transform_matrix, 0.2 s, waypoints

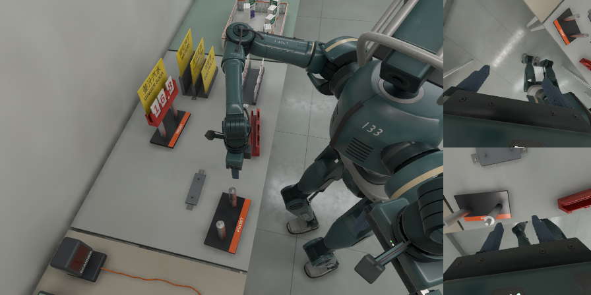R 419 -84 997, 0 0 -100, -44 -90 0, 60. L 297 339 1308, 0 0 -100, 0 -100 0, 110. Base. Camera 546 397 1822, -10 -57 -82, -96 26 -7
right matrix: 0.900 -0.436 -0.004 0.419 -0.436 -0.900 -0.004 -0.084 -0.002 0.005 -1.000 0.997; gripper: 0.060
left matrix: 1.000 0.000 0.000 0.297 0.000 -1.000 -0.001 0.339 0.000 0.001 -1.000 1.308; gripper: 0.110
base: 0.000 0.000 0.000

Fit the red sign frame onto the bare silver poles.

right matrix: 1.000 -0.003 -0.004 0.390 -0.003 -1.000 -0.005 -0.130 -0.004 0.005 -1.000 0.989
left matrix: 1.000 0.000 0.001 0.297 0.000 -1.000 0.000 0.339 0.001 0.000 -1.000 1.308
